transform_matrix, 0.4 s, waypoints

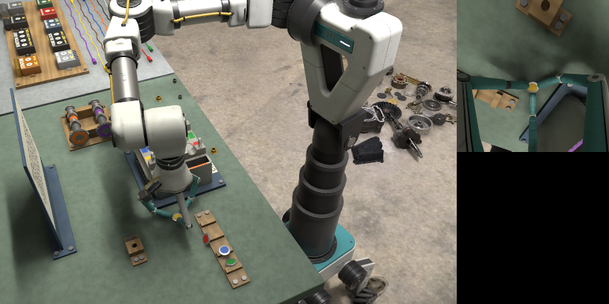R 500 -5 -20, 0 0 -100, -17 -99 0, 19, tips 0 -15 166, 15 8 167, -14 8 167. Camera 760 571 777, -42 -60 -68, -82 57 0
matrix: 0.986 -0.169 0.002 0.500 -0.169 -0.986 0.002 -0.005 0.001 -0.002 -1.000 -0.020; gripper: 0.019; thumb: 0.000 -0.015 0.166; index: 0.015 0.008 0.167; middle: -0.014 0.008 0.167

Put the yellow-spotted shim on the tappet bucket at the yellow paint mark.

matrix: 0.994 -0.108 -0.014 0.500 -0.108 -0.994 0.013 -0.007 -0.015 -0.011 -1.000 0.034; gripper: 0.004; thumb: 0.000 -0.012 0.165; index: 0.009 0.005 0.164; middle: -0.008 0.005 0.164
